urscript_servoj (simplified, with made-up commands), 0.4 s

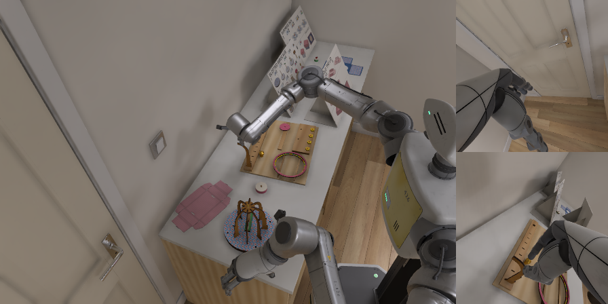R joints 69 68 -82 98 69 -103 150, 629 -483 204, 1 0 -100, -26 -97 0, 6, tips 16 35 134, 17 67 135, 7 47 80, -11 44 71. L joints 70 72 -50 137 65 -100 92, 569 249 414, 0 0 -100, -96 -29 0, 104, tips 9 10 133, 25 -112 135, 6 -113 135, -11 -113 131. Torso joints 802. Base. Camera 531 625 1310, 11 -68 -73, -99 -8 -7
right: servoj([1.2057, 1.1910, -1.4356, 1.7065, 1.2047, -1.7912, 2.6204])
right: rq_move(241)
right: set_thumb([0.016, 0.035, 0.134])
right: set_index([0.017, 0.067, 0.135])
right: set_middle([0.007, 0.047, 0.080])
right: set_ring([-0.011, 0.044, 0.071])
left: servoj([1.2257, 1.2552, -0.8754, 2.3903, 1.1357, -1.7537, 1.6110])
left: rq_move(0)
left: set_thumb([0.009, 0.010, 0.133])
left: set_index([0.025, -0.112, 0.135])
left: set_middle([0.006, -0.113, 0.135])
left: set_ring([-0.011, -0.113, 0.131])
set_torso([0.802])
set_base([0.000, 0.000, 0.0000])

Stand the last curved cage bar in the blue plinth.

right: servoj([1.1998, 1.1945, -1.4381, 1.7024, 1.1941, -1.7828, 2.6142])
right: rq_move(243)
right: set_middle([0.007, 0.047, 0.079])
right: set_ring([-0.011, 0.044, 0.070])
